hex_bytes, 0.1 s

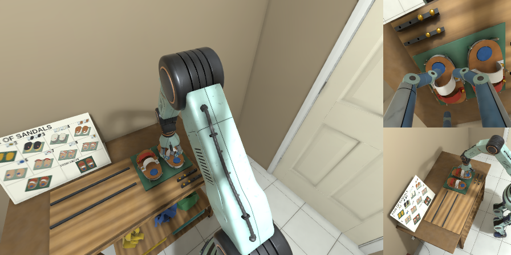R -103 625 515, 0 100 0, -96 0 27, 80, tips 0 -21 147, 19 10 147, -88 51 135. Base. Camera 737, 0 65 76, 100 0 0

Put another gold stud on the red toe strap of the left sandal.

8187DC8008008007106FD800800800800800800800800800800800800
